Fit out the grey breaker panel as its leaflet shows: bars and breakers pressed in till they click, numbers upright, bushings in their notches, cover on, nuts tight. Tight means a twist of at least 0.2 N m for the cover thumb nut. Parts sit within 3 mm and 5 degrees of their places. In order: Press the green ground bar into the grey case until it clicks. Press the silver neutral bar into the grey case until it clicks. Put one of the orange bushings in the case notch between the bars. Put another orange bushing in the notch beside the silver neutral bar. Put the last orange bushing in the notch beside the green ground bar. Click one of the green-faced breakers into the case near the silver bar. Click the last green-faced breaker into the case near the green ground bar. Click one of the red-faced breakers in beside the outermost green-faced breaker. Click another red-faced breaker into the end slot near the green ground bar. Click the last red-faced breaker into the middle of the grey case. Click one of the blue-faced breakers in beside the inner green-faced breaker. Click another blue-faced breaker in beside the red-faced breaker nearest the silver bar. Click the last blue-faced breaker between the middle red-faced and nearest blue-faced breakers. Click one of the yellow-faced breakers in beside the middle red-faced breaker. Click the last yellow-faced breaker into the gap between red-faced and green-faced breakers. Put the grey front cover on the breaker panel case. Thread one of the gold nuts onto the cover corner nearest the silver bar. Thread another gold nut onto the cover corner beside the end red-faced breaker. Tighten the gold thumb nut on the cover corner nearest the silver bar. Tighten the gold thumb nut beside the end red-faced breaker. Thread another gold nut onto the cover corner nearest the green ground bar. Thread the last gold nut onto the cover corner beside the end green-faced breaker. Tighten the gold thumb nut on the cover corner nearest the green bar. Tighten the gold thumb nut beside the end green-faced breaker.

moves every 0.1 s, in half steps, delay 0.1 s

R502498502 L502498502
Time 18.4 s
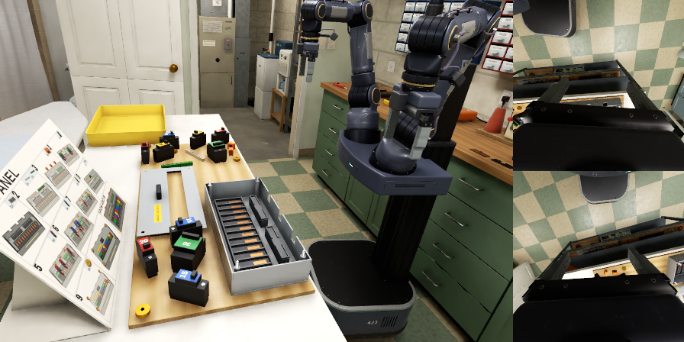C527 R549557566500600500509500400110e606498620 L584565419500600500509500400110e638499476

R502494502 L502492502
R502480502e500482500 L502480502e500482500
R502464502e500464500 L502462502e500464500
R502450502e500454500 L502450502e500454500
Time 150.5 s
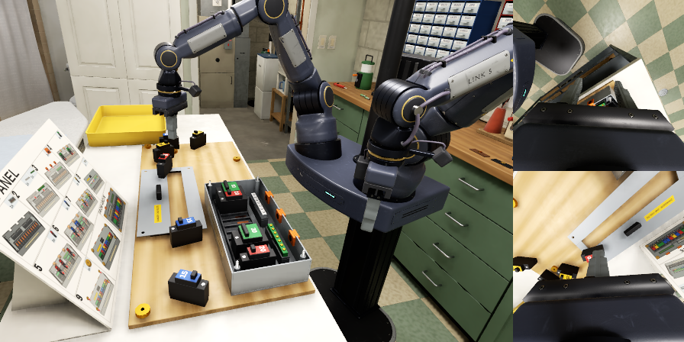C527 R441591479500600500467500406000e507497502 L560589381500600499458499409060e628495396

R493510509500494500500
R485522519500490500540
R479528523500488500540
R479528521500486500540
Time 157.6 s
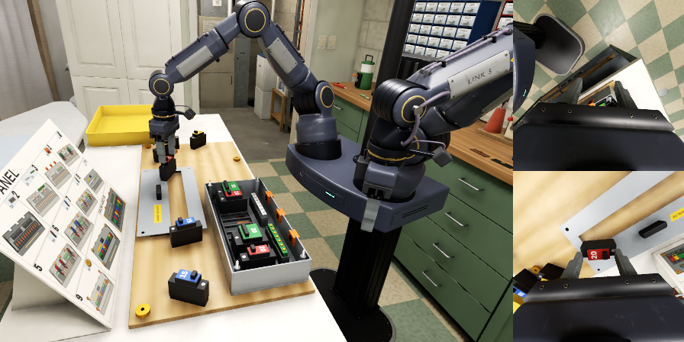C527 R434611484501600500480500402060e495506501 L559589381500600499458499409060e628495396

hold
R500500502500500502500
R500498502500500502460
R500498500500500500460
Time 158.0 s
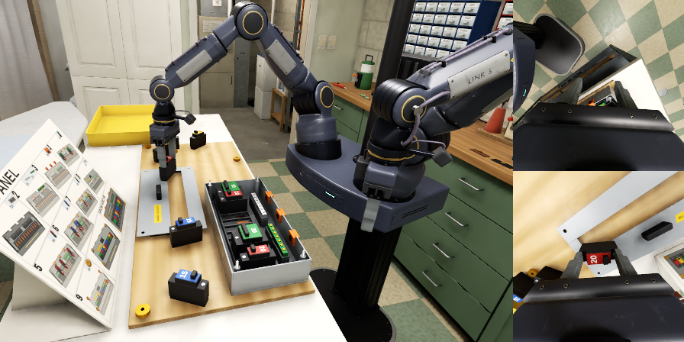C527 R434614484500600500480500402060e494507501 L559589381500600499458499409060e628495396

R502498502500500500460
R502500502
R500498502500500500460
R500498502500500500490
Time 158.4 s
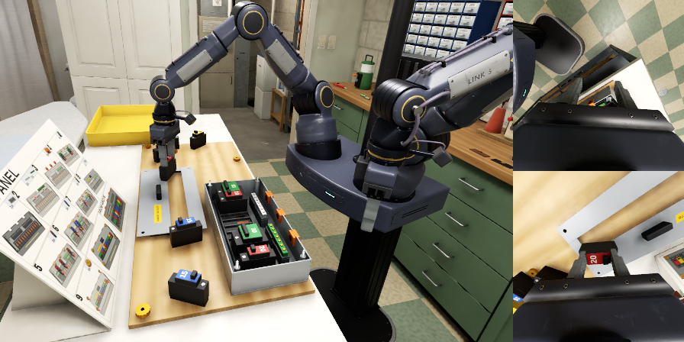C527 R434614484500600500480500402044e494507501 L559589381500600499458499409060e628495396

R500498502500500500490
R502498502500500500490
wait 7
R500496500
R500492500
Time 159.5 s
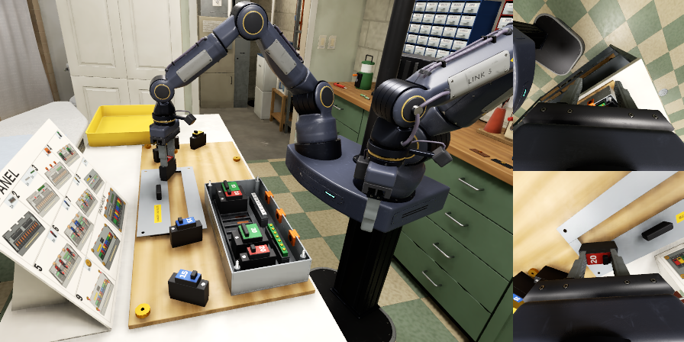C527 R434614484500600500480500402043e494507501 L559589381500600499458499409060e628495396

R502488502
R502484502
R502484502
R500482502
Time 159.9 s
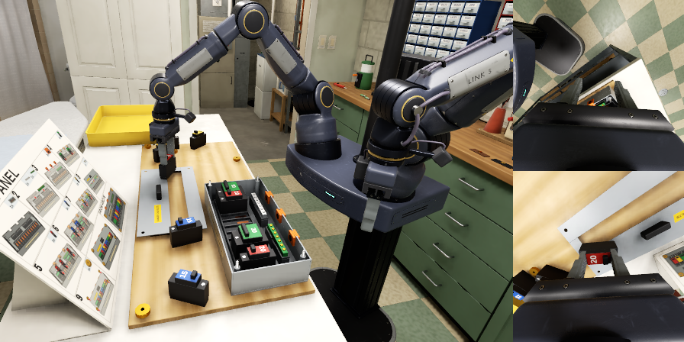C527 R434612484500600500480500402043e495507501 L559589381500600499458499409060e628495396

R500484502
R502488500
R502492500
hold
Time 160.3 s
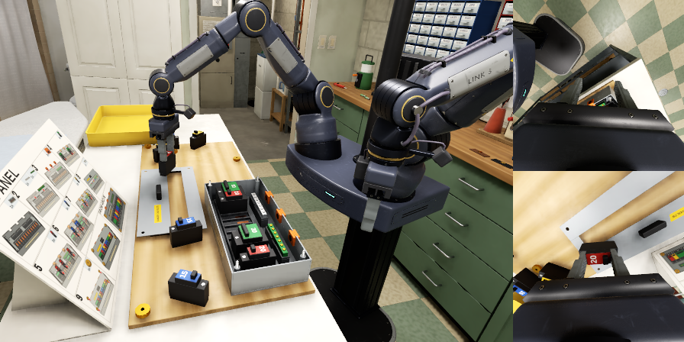C527 R434609484500600500480500402043e496506502 L559589381500600499458499409060e628495396

hold
hold
R506466499500502500500
R511434492500504500500
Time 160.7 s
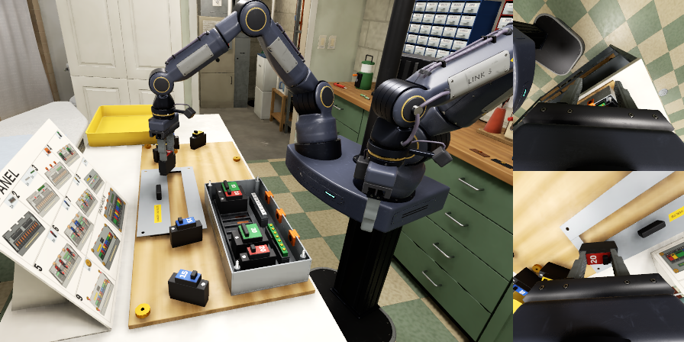C527 R434608484501600500480500402043e496505502 L559589381500600499458499409060e628495396

R528420473500514502500
R548432454500522500500
R565450435500530500500
R573468424500536500500
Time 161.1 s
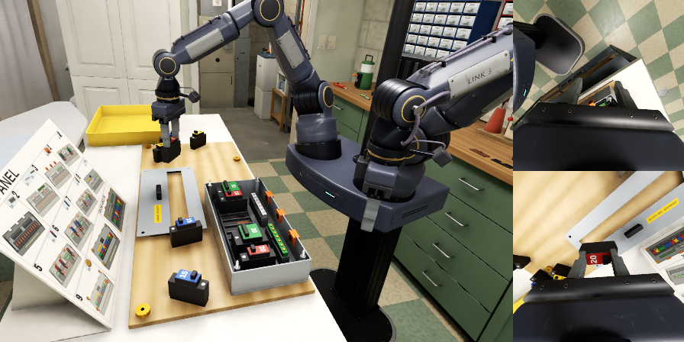C527 R441593477500600500469500405043e504499502 L560589381500600499458499409060e628495396

R582482416500540500500
R584492416500542500500
R586496414500542500500
R586498412500542498500e555498449
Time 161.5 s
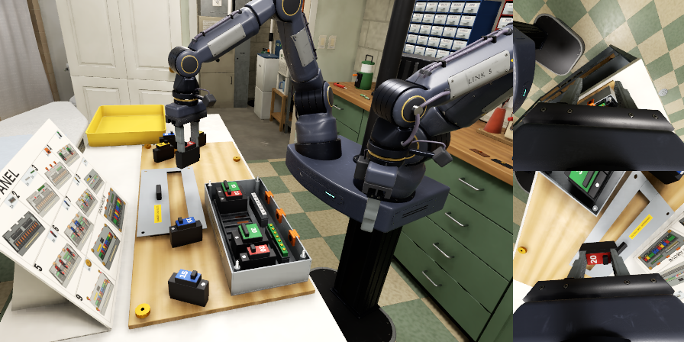C527 R458590458500600500442500418043e516494495 L560589381500600499458499409060e628495396

R586500414498542498500
R586498414498542500500
R584500416500542500500
R584506414500542500500
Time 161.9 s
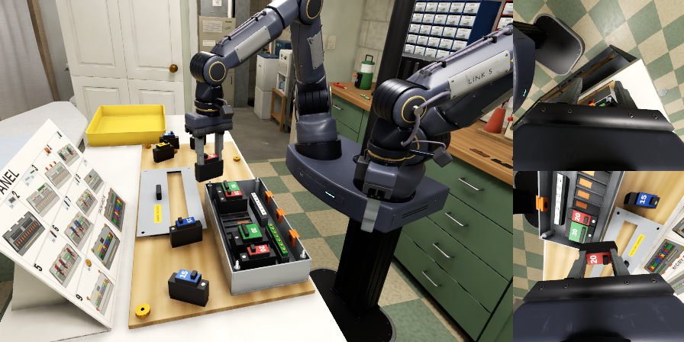C527 R473590441500600500423500437043e527494484 L560589381500600499458499409060e628495396

R577520421500540500500
R574534426498536500500
R558550442498528500500
R539560462498520500500
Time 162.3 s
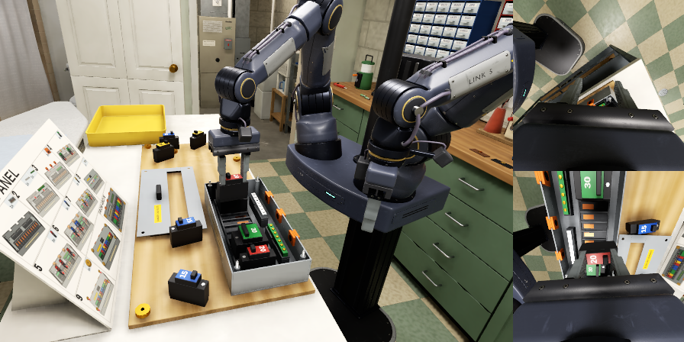C527 R491596422500600500407500464043e538499473 L560589381500600499458499409060e628495396

R523564480500512500500
R511556492500506500500
R502534502
R501514504
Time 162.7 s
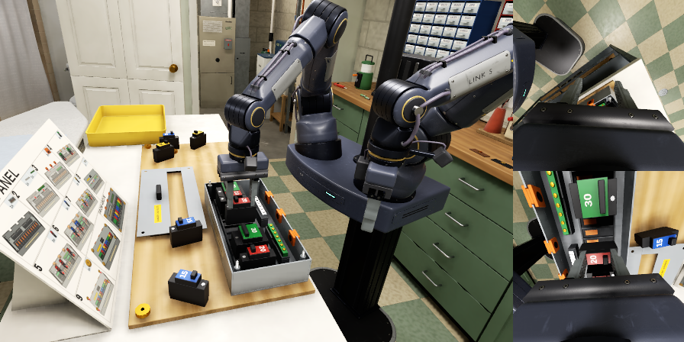C527 R495609417500600500404500472043e540505465 L560589381500600499458499409060e628495396

R502502502
R502500502
R500500502
hold
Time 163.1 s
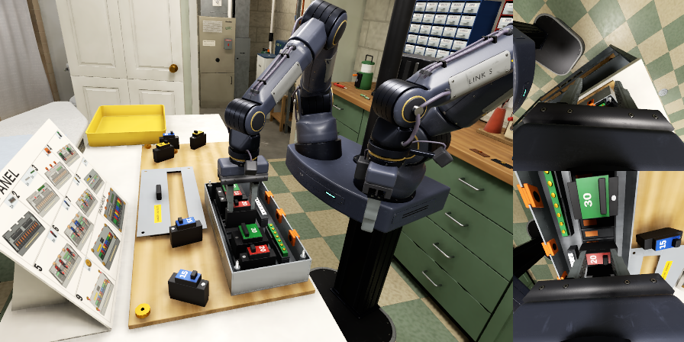C527 R496610417500600500404500472043e540506464 L560589381500600499458499409060e628495396

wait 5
R500500500
R500506500498500498500
R500510500
R500512502
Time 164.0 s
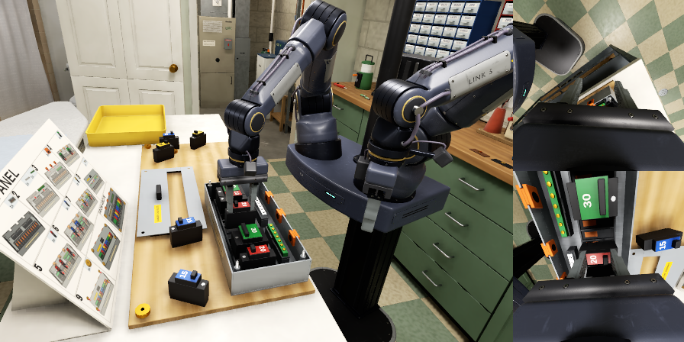C527 R495611417500600499404500471043e539506464 L560589381500600499458499409060e628495396

R500514502
R503518504
R501518504
R501524504
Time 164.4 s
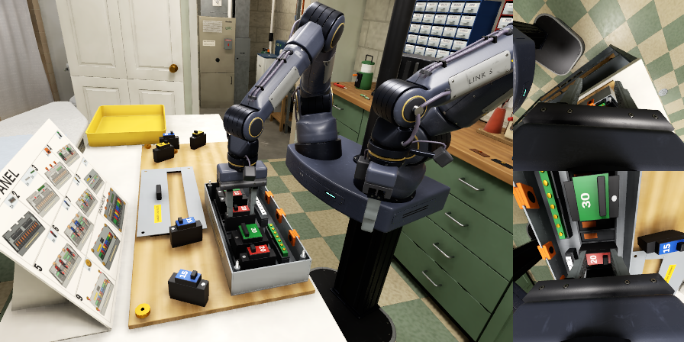C527 R495613417500600499404500471043e538507463 L560589381500600499458499409060e628495396

R500524502
R500522502
R500508502
R501496504
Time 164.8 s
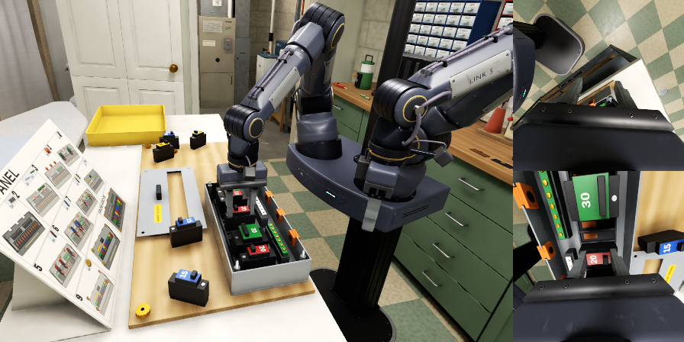C527 R495614417500600499404500472043e538508462 L560589381500600499458499409060e628495396

R501492504
hold
hold
hold
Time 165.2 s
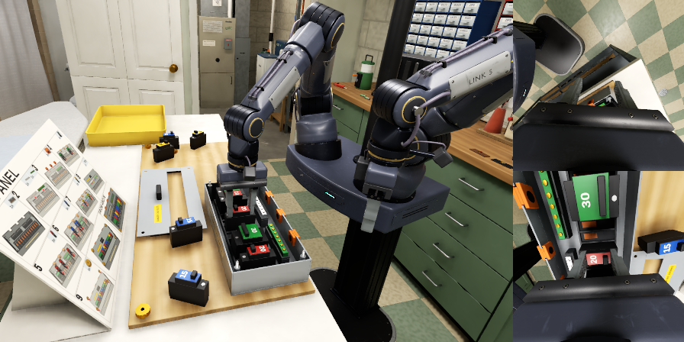C527 R495614417500600499404500472043e538507463 L560589381500600500458500409060e628495396

R501498504
hold
hold
hold
R500498502
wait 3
R501498504500500500511
hold
hold
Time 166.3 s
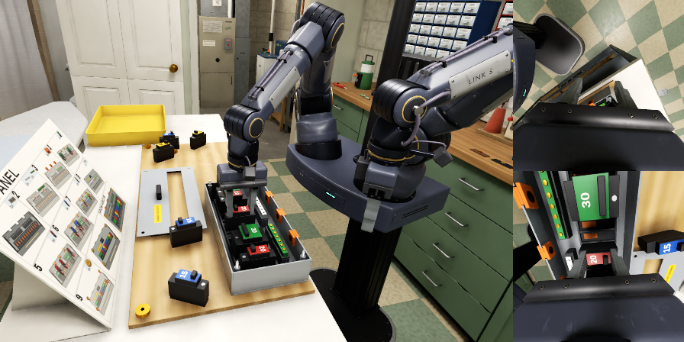C527 R495614417500600499404500472043e538507463 L560589381500600499458499409060e628495396

hold
hold
R500484502 L488500500500506500500e493510481
R501458504 L467502495500516500500e482524452
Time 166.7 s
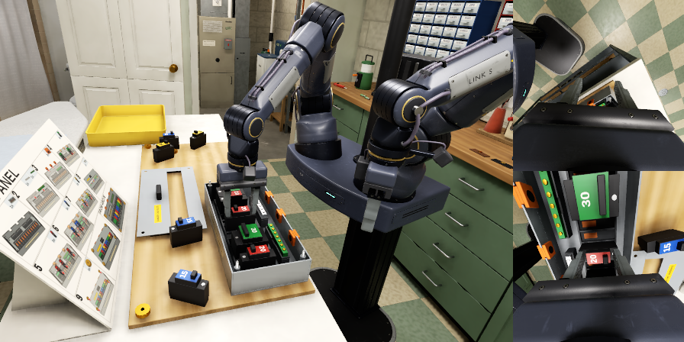C527 R495614417500600499404500472054e538507463 L560589381500600499458499409060e628495396

R497442509 L448506492500524500500e471536430
R481448535 L427508487500534500500e453554406
R462464567 L406512482500542500500e431570397
R445478589 L390514481498550500500e412578402
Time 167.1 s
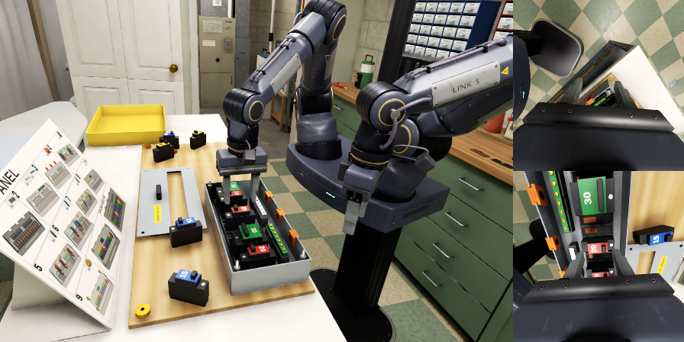C527 R494604420500600499404500471054e539502468 L549591379500600500443500418060e622503382

R441488600500498500503 L384516480498554500500e398580419
R440494607 L381514478500554500500e393574440
R436498611 L379514476500556502500e390572454
R436500611502500500500 L381514478498556502500e390568472
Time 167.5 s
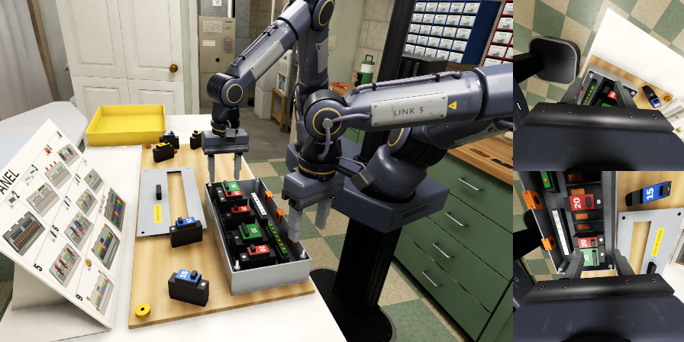C527 R482601440500600499404500471054e533496479 L525594374501600500417501444060e601519365

R436500609 L383514476498556502500e391564487
R436500609 L381514476498556502500e389562501
R436498609 L381516476498556502500e387558513
R434500611 L383520476498554502500e387558526
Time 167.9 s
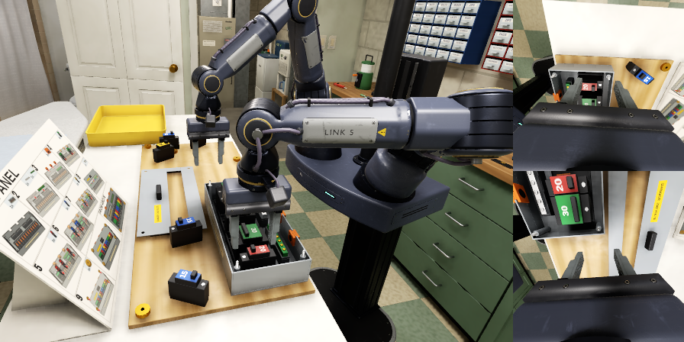C527 R468601463500600499404500471057e524493489 L500598369501600501402501482060e577533362

R434498611500498500503 L389522477498552502500e390554537
R438500609 L414532481498540502500e412552536
R436500609 L439538487500528502500e436546530
R436500609 L468530491500516502500
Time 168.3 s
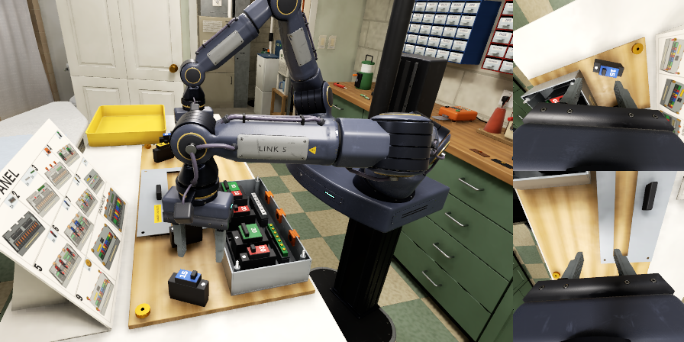C527 R455601486501600499405500470057e514493500 L477604365501600500402501518060e555545369

R436498607 L489512494
R436498611 L500502498
R438500607
R436500609
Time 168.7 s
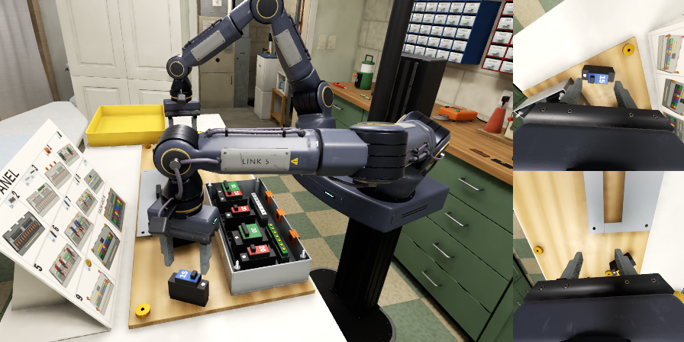C527 R441601509501600499405500470060e505497509 L473608364501600500403501525060e551548371

R438502607 L502498500
R439504605500498502500
R439510603
R450522585
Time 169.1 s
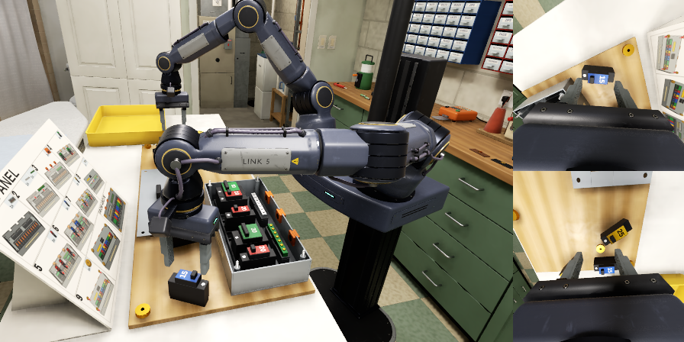C527 R428602532501600499405500469060e494504517 L473608364501600500403501525060e551548371

R465532560
R483528533
R494514513
hold
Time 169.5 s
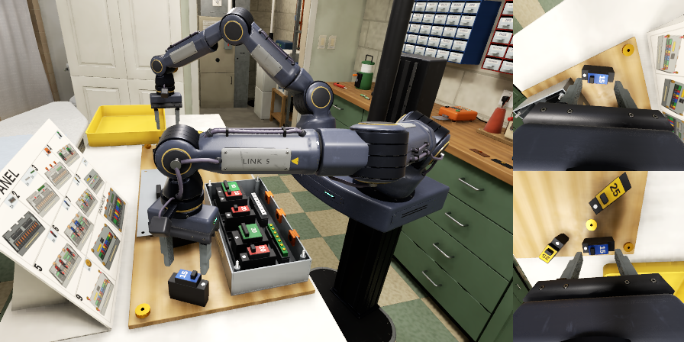C527 R420608546501600499405500469060e486513523 L473608364501600500403501525060e551548371

hold
hold
hold
R504498497
L506498499
